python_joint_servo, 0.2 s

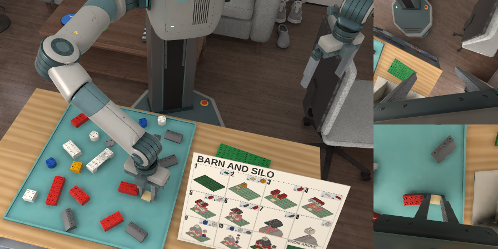R joints 100 35 -122 83 -78 66 -97, 689 -276 18, 0 0 -100, 64 76 0, 31. L joints 114 55 -93 106 108 -102 61, 549 330 288, 0 0 -100, -15 99 0, 128. Torso joints 616. Base. Camera 1213 -349 1064, -58 20 -79, 26 96 6
right.servo_j([1.752, 0.609, -2.127, 1.442, -1.353, 1.146, -1.696])
right.gripper.move(0.031)
left.servo_j([1.990, 0.957, -1.629, 1.853, 1.880, -1.775, 1.072])
left.gripper.move(0.128)
torso.move(0.616)
base.move(0.000, 0.000, 0.000)

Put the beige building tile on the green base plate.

right.servo_j([1.788, 0.618, -2.118, 1.467, -1.342, 1.177, -1.685])
right.gripper.move(0.029)
left.servo_j([1.991, 0.957, -1.629, 1.855, 1.880, -1.775, 1.073])
base.move(0.000, 0.000, 0.001)
